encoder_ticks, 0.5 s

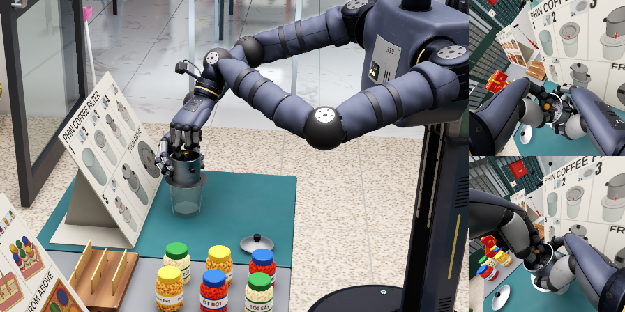R joints 66 30 -82 79 -87 16 -132, 641 35 118, -10 87 -48, 99 11 0, 60, tips 16 9 124, 24 84 125, 7 83 125, -10 43 56, -22 42 51. L joints 73 6 -66 75 28 -107 84, 640 37 156, -1 2 -100, -83 -56 -1, 12, tips 15 -32 124, 24 -58 125, 6 -61 125, -10 -40 66, -21 -39 59. Torso joints 665. Base. Camera 1066 1636 929, -29 -86 -43, -95 31 2
2804,2389,1110,2949,1058,2227,546,60,16,9,124,24,84,125,7,83,125,-10,43,56,-22,42,51,2876,2121,1296,2902,2368,834,3006,12,15,-32,124,24,-58,125,6,-61,125,-10,-40,66,-21,-39,59,665,0,0,2048

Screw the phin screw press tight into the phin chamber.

2804,2389,1109,2949,1058,2226,546,45,19,46,117,22,67,124,6,65,121,-10,44,55,-21,41,52,2972,2173,1143,2930,2523,927,3043,0,16,-45,120,23,-50,123,6,-54,122,-10,-40,64,-21,-39,57,665,0,0,2048
